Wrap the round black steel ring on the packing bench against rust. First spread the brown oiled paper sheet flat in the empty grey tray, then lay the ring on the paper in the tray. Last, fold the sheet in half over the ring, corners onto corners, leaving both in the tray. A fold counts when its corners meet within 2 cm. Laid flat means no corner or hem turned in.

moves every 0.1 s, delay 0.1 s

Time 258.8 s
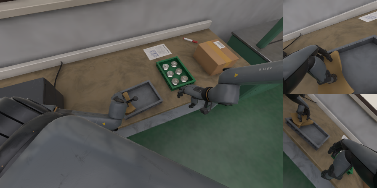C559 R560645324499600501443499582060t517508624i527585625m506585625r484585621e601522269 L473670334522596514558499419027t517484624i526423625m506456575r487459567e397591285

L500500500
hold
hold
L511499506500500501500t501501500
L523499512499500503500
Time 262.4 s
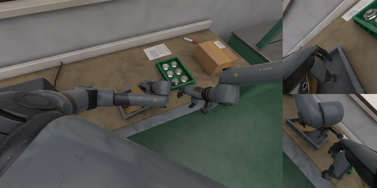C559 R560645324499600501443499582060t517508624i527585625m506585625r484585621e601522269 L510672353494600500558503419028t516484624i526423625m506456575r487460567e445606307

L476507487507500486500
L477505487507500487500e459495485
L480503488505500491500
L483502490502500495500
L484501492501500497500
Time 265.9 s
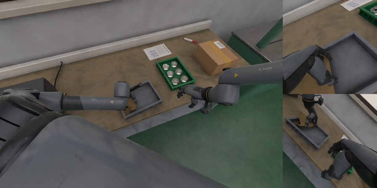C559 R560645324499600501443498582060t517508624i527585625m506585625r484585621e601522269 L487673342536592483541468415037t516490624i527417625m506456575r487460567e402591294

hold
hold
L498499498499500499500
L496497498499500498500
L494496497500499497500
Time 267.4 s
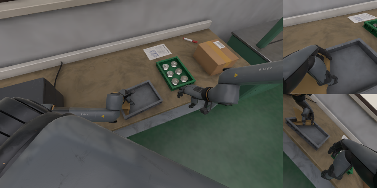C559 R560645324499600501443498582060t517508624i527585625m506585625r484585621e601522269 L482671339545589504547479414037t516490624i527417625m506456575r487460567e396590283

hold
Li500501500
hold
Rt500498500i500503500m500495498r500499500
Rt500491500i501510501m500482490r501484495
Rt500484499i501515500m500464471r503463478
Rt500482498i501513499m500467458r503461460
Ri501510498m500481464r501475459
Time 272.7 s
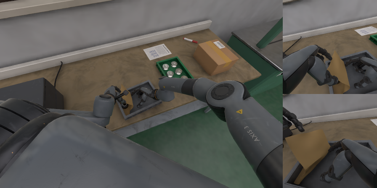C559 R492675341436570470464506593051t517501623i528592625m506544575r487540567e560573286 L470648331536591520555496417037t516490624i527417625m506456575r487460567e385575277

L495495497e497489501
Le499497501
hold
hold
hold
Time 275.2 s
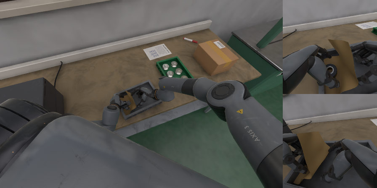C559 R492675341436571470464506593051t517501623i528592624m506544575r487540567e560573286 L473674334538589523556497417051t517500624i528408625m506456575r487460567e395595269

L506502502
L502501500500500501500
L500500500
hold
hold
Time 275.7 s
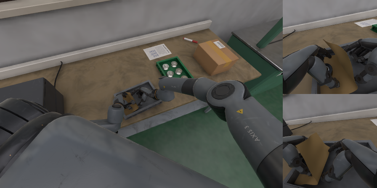C559 R492675341436571470464506593051t517501623i528592625m506544575r487540567e560573286 L476675335536591522556498417051t517500624i528408625m506456575r487460567e398598270

hold
hold
R504500499500506500500t500507500i500495500 L500500499t500504500i500496500
R508501497500512500500t500513501i499490500 L501500499500501499500
R510502496500515500500t500513500i499489500 L502500498
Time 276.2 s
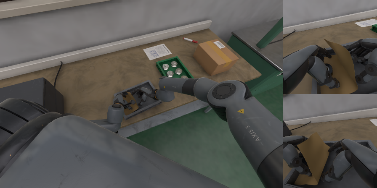C559 R493675341435571472467507594049t517502623i528591625m506544575r487540567e562573286 L476675335536591522556498417053t517501624i528407625m506456575r487460567e398598270

R510502496499515500500t500511500i499489500 L502501497501500499500
R507501496499512500500t500509500i499489500 L502501497r500499500
R504501496500508500500t500508500i499488500 L501501498500500499500
R502501496500505500500t500507500i499488500 L501502498500500498500
R501501497t500508500i500493500 L501502498
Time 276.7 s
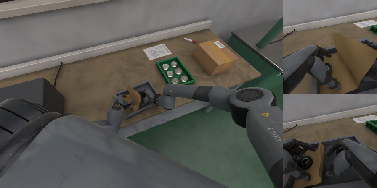C559 R497676340430571488490507599022t517520624i526572625m506544575r487540567e575576282 L477675334538590522555498417057t517504624i528404625m506456575r487459567e398598269

R500500498t500503499i499493498m500500499r500500499 L502502497500500499500
R500500497499500500500t501516496i498482494m500500497r500500497 Lr500501499
R501500497t500503500i500499500m500500499r500501500 L501503499500500499500
R501500497499501500500t500505499i500498499r500501500 L500503499
R501500497t500495502i501509503m500500502r500500501
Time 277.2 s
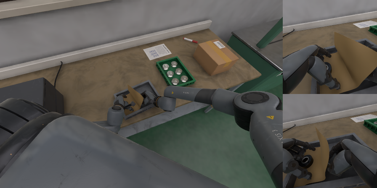C559 R497676338430571489492508599000t517533622i524555622m506544573r487540565e578577280 L477675334539589523555498417057t517504624i528404625m506456575r487460567e398598269

R500500497499501500500t500497501m500500501
R500500497
R501500497499501500500
R501500497499501500500t500498501
R500500497499502500500t500499500
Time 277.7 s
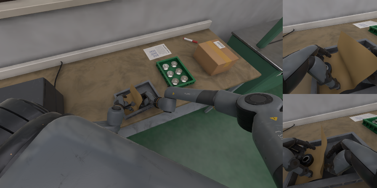C559 R498676337430571489494510599008t517530623i525564625m506544575r487540566e580578279 L477675334539589523555498416057t517504624i528404625m506456575r487460567e398598269

R500500497499502500500
R501500497499501500500
R501500499499501500500
hold
hold
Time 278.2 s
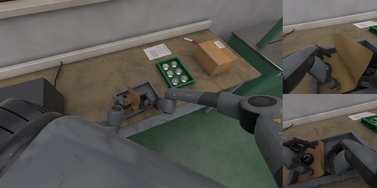C559 R498676335430570490497511599009t517529623i525564625m506544575r487540566e581578278 L477675334539589523555498416057t517504624i528404625m506456575r487460567e398598269

hold
hold
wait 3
R498500500500495500500 L502501500499499502500
R496500500500490500500 L503500500497499505500
R495500501500488500500 L505500502497500505500
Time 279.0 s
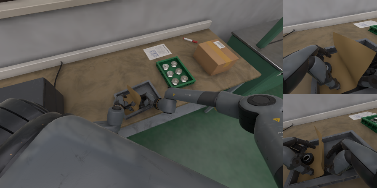C559 R497676335430570488494512599009t517529623i525564625m506544575r487540566e580577280 L477675334537590522555498417057t517504624i528404625m506456575r487460567e398599269

R494500501500487499500 L506501503498500503500
R495499500500487499500 L505503502
R496499499500489500500 L503504501
R497500499500493500500 L502504501
L501503501e502500504
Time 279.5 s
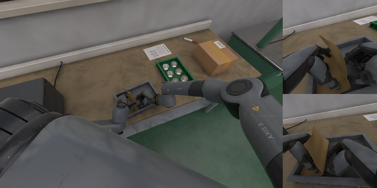C559 R495676334435570472472512595009t517529623i525564625m506544575r487540566e567570286 L480677334532593520556498417057t517504624i528404625m506456575r487460566e402602271

L501502500
L500502500t500498500i500502500m500500499
Lt500493501i499506501m500500497r500499498
L500501500t500491501i499508501r500500497
Lt500501499i500497499m500500501r500500501
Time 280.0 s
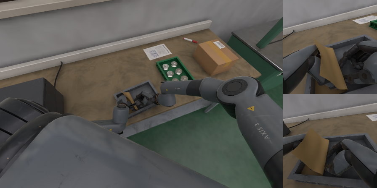C559 R494676334436571471470512595009t517529623i525564625m506544575r487540566e565570286 L480678335533592520556498417054t517502624i528407626m506456574r487460566e402602271

L500501500500500501500t500504499
Lt500505499
L500501500
hold
Lt499502500
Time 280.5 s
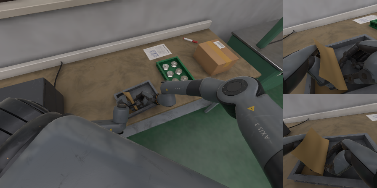C559 R495676334436571471470512595009t517529623i525564625m506544575r487540566e565570286 L480678335532593519556498417057t517504623i528404625m506456575r487460567e402602272

hold
Rt500498500i500502500 Lt499501500
R499500501t500492500i501508500 Lt499500500
R498500502501499501500t500487500i501513500 L500501500499500499500t499499500
R498500502502498501500t500484500i502516500
R499500502t500483500i502517500 L500501500499500500500
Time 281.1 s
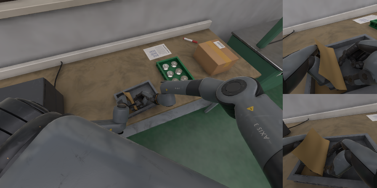C559 R494676335435570471469511594020t517521623i526572625m506544575r487540566e565570286 L480678335533593519556497417058t517505623i528404625m506456575r487460567e402602272

R499500503501499500500t500482500i502517500 Lt499499500
R499500502501498500500t500486500
R498500501t499488499 Lt499498500
R499500501t499491499
R499501501501499501500t499492499 Lt499497500
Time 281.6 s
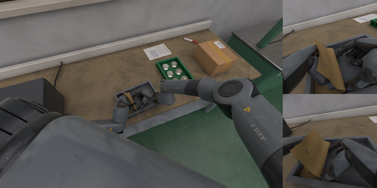C559 R493676336436571470466509594051t518501624i528594625m506544575r487540566e563571286 L480678335533593518556496417059t517505623i528404625m506456575r487460567e402602272

R499501502 Li500500501
R499500502t499501500i500499500
R499500502501499500500t500508501i500494501m500500498r500500499 Lt500497501
R499500502t500515501i499489501m500500497r500500497
R499500502t500514501i499489501m500500497 Li500500499
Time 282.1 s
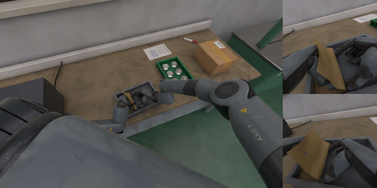C559 R493676338436571470465508593053t517499624i528592626m506544574r487540566e562572286 L480678335533593518556496417058t517504623i528404626m506456575r487460567e402602272

R499500502t500508500i500494500m500500497r500500497
R499500503t500502499i500499499m500500497r500500497
R499500503500499500500t500498499i500502499m500500497r500500497
R498500502t500500499i500501499m500500497r500500497 Lt500497500
R498500502i500499499r500501499
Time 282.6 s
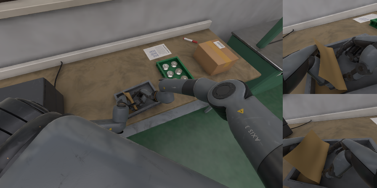C559 R492676339436571470464507593036t517511624i527583626m506544569r487541561e560573286 L480678335533593518556496417057t517504624i528404625m506456575r487460567e402602272

R499501503501500501500t500502500m500501500r500501501e502504497
R499501502t500502500i500498500m500500502r500500502e504505497 Lt499497501
R499500502m500500503r500500503e502503499
R498499500m500499503e501501500
R498498499499500501500r500500502
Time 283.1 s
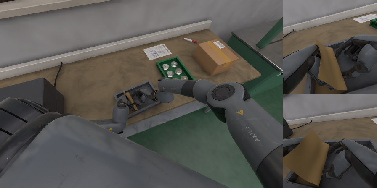C559 R491676340436571470464506593034t517512624i527581625m506544569r487541562e560574286 L480678335533593518556496417056t517503624i528404625m506456575r487460567e402602272

R498498499m500500502r500499502
R497498498 Lt500498500
R496497498m500500502
R497498499r500500501
R498499499
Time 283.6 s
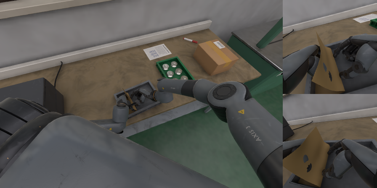C559 R490675339435570469463507593033t517513624i527581625m506544573r487540565e560574286 L480678335533593517556496417056t517503624i528404625m506456575r487460567e402602272

Lt500499500
R500499500
hold
hold
hold
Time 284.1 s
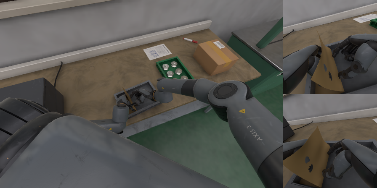C559 R489675339435570469464507593033t517513624i527581625m506543573r487540565e561573286 L480678335533593518556496417057t517503623i528404625m506456575r487460567e402602272

hold
hold
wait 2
R499500501499500500500
Lt499499501
hold
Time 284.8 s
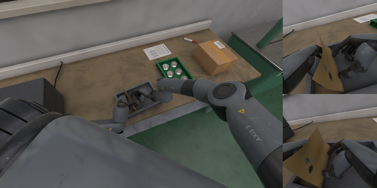C559 R489675339435569469464507593033t517513624i527580625m506543573r487540565e560573286 L480678335533593518556496417057t517503623i528404625m506456575r487460567e402602272

hold
Lt499499500
hold
R499500500
hold
R499500499 L500501500501500500500t500499499
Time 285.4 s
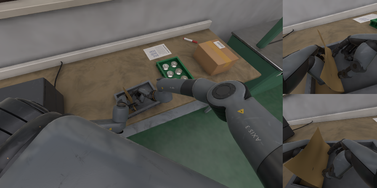C559 R489675339435569469463508593033t517513624i527580625m506543573r487540565e560573286 L480678335533593518556496417057t517503624i528404625m506456575r487460567e402602272

R499500499 L499500499
R499500499 L498500499501500501500
R498500499 L498498499t499500500
L497495498
L496493497
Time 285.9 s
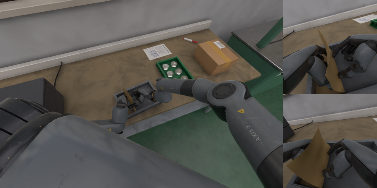C559 R488675338435569469463508593032t517513624i527580625m506543573r487540565e560573286 L479678334532593518556497417056t516503623i528404625m506456575r487460567e401602271

R498500499 L494493496t501500500
R497501498 L492494496
R496501497e501502499 L493494497
R496501498e502502499 L493495497
R496502498e501503499 L494496497
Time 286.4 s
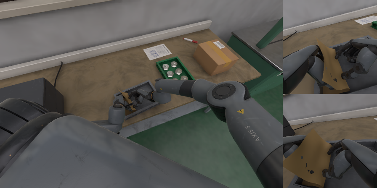C559 R487675338435569469463507593032t517513624i527580625m506543573r487540565e560574286 L476674333532593519556497417056t517503623i528404625m506456575r487460567e398599270

R497502498e500503499 L496497497
R497502498e500503498 L498497498
R497502498e500503498
Re500502499 L499499500
R499501500499500500500
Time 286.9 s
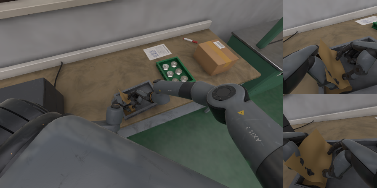C559 R485676337435569469464508593032t517513624i527580625m506543573r487540565e560575285 L474673332532593519555497417056t517503623i528404625m506456575r487460567e396596269

hold
hold
L500500500
R500500499501500499500t500501500
R499500500502501497500m500500501r500500501 L498499499501500498500
R499500500503502496500t500499500 L496498498502500496500
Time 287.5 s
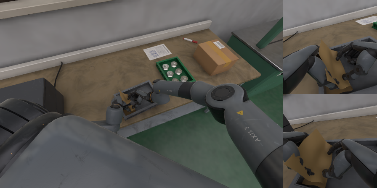C559 R485676337436570468463508593032t517513624i527580625m506543573r487540565e559575285 L474673332532593519556497417056t517503623i528404625m506456575r487460567e396596269

R499500499503501495500r500500501 L496498497
R500500500502501496500 L496499497501500498500
R500501500501500497500
hold
R500500500500500500500i500499500 L500500500
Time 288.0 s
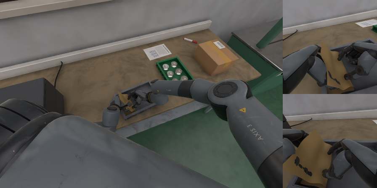C559 R485677337440575472466507594033t517512624i527580625m506543574r487540566e560572286 L472672331536591521555497417056t517503623i528404625m506456575r487460567e394594267

hold
hold
hold
R501498500
R503496501
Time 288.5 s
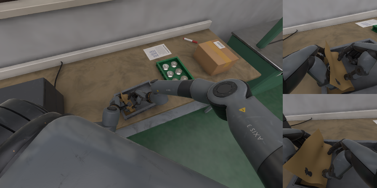C559 R485677337440575473466507594033t517512624i527580625m506543574r487540566e559572286 L472672331536591521555497417056t517503623i528404625m506456575r487460567e394594267

R506495502
R508496502
R509497499e504494502
R509499495e507495501
R508500494e508497500
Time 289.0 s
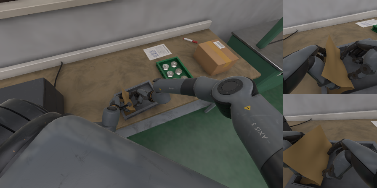C559 R488674337440575472466507594033t517512624i527580625m506543574r487540566e562570287 L472672331536591521555497417056t517503623i528404625m506456575r487460567e394594267

R506501493e508498499
R502501494e505499499
R498500496
R496500497
R495501498
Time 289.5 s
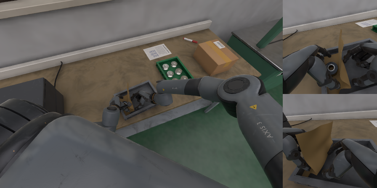C559 R490674334440575473466507594033t517512624i527580625m506543574r487540566e565569287 L472672331536591521555497417056t517503623i528404625m506456575r487460567e394594267

R495502497
R496502497
R496503497e495501500
R496503498e492501501
R496502499
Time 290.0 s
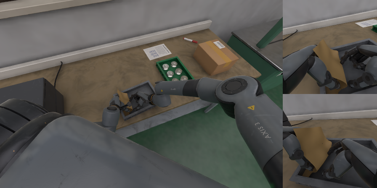C559 R488676333440575473466507594033t517512624i527580625m506543574r487540566e563570287 L472672331536591521555497417056t517503623i528404625m506456575r487460567e394594267

R497502499i500501500
Ri500501500
R500501499
hold
Ri500501500
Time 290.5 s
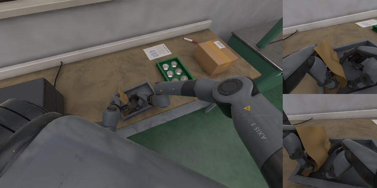C559 R487676333440575473466507594033t517512624i527580625m506543574r487540566e562570287 L472672331536591521555497417057t517503623i528404625m506456575r487460567e394594267

hold
hold
hold
Ri500501500
hold
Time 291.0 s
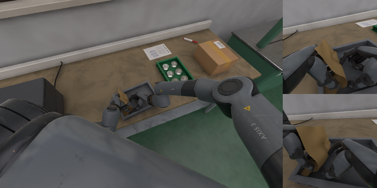C559 R488676333440575473466507594033t517512624i527580625m506543574r487540566e562570287 L472672331536591521555497417057t517503623i528404625m506456575r487460567e394594267

hold
Ri500501500
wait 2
R503499502t500495500i501507500
R506499506t500489500i501514500
R509499511500499501500t500485500i502519499 L502500501
R510499513500499502500t500485500i501515500 L504501502499500501500
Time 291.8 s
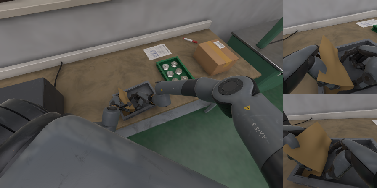C559 R489676334440575473466507594042t517507624i527588625m506543574r487540566e562570287 L472672331536591521555497417057t517503623i528404625m506456575r487460567e394594267

R509499513499500503500t500489499 L507504504499500502500
R507500512498500504500i500501500 L509505505499500503500
R505500511498499503500e496510497 L511505505499500502500e510509509
R503500507499499502500 L510505505499500502500
R501500503 L508506504
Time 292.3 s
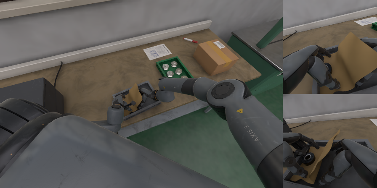C559 R493676341437572470464507593063t516491623i528599626m506543574r487540566e560573286 L476674333533592519556497417057t517503623i528404625m506456575r487460567e398598270

R500500501 L507505503
R500500500501500501500 L506504503
L504503502
L502504501
L502504501499500500500
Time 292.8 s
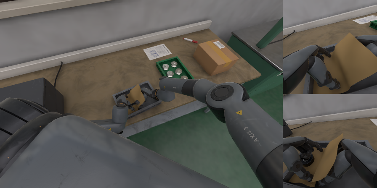C559 R493676342436571470463506593063t516491623i528597626m506543574r487540566e560575285 L480677334532593519556497417057t517503623i528404625m506456575r487460567e401601271

L501503501
L500502500
hold
L500501500
L500501500t499501500
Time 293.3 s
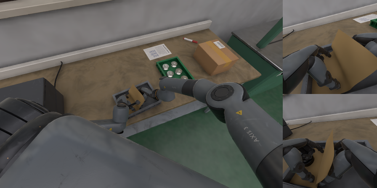C559 R493676342436571470463506593063t516491623i528597626m506543574r487540566e560575285 L480678335533593518556496417056t517503623i528404625m506456575r487460567e402602272

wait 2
Li500501501
hold
Lt499501501
L499499499
L498498498t499500500
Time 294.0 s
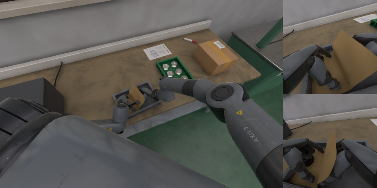C559 R493676342436571470463506593063t516491623i528597626m506543574r487540566e560575285 L480678335533593518556496417057t517504624i528404625m506456575r487460567e402602272

L496498498
L495498498
L496500498
L497502498
L498503499
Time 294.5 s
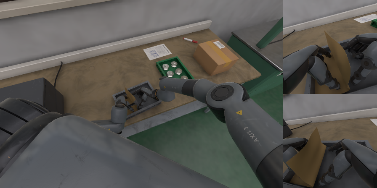C559 R493676342436571470463506593063t516491623i528597626m506543574r487540566e560575285 L478678334533593518556496417057t516504624i528405626m506456575r487460567e401601271

hold
L500501500t500499500
hold
hold
Lt501499500
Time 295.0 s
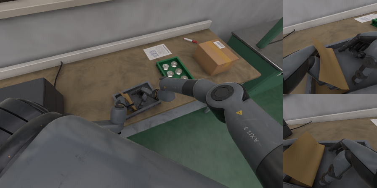C559 R493676342436571470463506593063t516491623i528597626m506543574r487540566e560575285 L478678333533593518556496417057t517504624i528405626m506456575r487460567e400601270

Rt500507501i500500499
R499501499t500508501i500499499 L499497501499500503500
Ri500500499 L498494501498500507500
R499500499499500501500t500504500i500503498 L494494500497499508500t500499500i500499499
R499500499i500504498 L491496498496499508500
R499500499i500504498 L490498498497500507500t499500500e498496506
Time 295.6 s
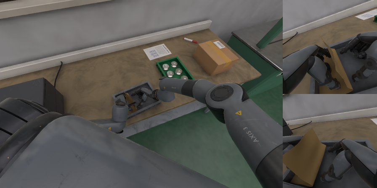C559 R493676341435570469463507593051t517500624i528593627m506543574r487540566e559575285 L475676333524596514556498417056t517503624i528405625m506456575r487460567e401601272

R499500499t500503500e504502499 L490499497497500505500
Rt500499500i501509498 L490501496498499504500
Rt500499500i500504498 L491502496
L493502497
L495502498
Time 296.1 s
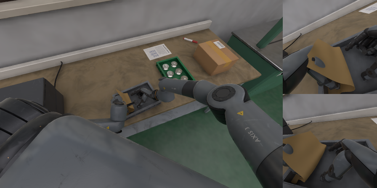C559 R492676341435570469463507593053t517500624i528597626m506543574r487540566e560576285 L470677331516598511557500418057t517503624i528404625m506456575r487460567e399599273

Ri500498499 L497502499
Ri500497500
Rt500503500
Rt500514500i499488501m500500498r500500498
Rt500501500i500499500m500500501r500500501
Rt500505500i499493500m500500499r500500499
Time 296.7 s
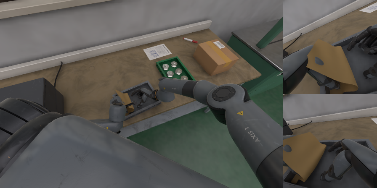C559 R493676341435570469463507593045t517505624i528590626m506543574r487540566e560576285 L469677331516598511557500418057t517503624i528404625m506456575r487460567e399598272

Rt500492499i500505499m500500501r500500501
hold
Rt500494500
hold
hold
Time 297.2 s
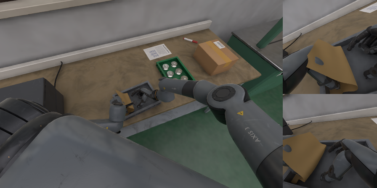C559 R493676341435570469463507593051t516500624i528592625m506543574r487540567e560576285 L469677331516598511557500418057t517503624i528404625m506456575r487460567e399598272

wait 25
L500500500499499500500t500499500i499503500
Lt500493500i499508500
L501499500500499500500t500488500i499513500
Lt500489500i499514500
L500500500t500489500i499513500
